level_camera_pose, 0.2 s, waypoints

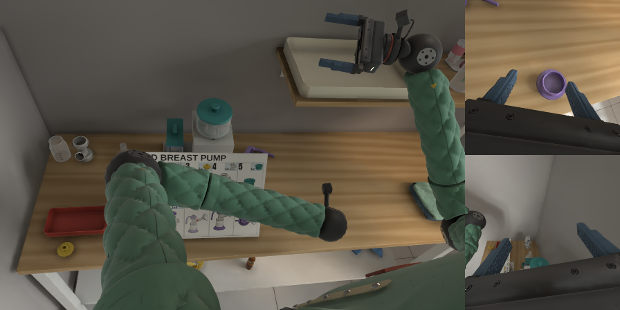R 271 384 684, -98 7 18, 14 -43 89, 110. L 389 878 528, 22 73 64, 95 -2 -30, 82. Base. Camera 1014, 10 77 63, 99 -12 0
R568596421402507518514457589110 L597720382522573564595498470082 B500500500

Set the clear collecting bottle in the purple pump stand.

L585712383518564575598496480082 B500500499
